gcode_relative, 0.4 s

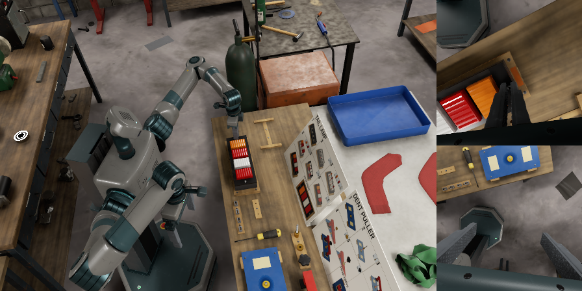R 417 -298 446, 0 0 -100, 0 -100 0, 128. L 382 434 77, 0 0 -100, -8 100 0, 7. Base. Camera 805 -856 1541, -25 62 -75, 96 26 -11

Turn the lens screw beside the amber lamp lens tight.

T1 G91 G1 X-0.1 Y-0.4 Z-0.1
T2 G91 G1 X0.4 Y0.8 Z-0.1 A0.0 B-0.2 C-27.5 S0.3
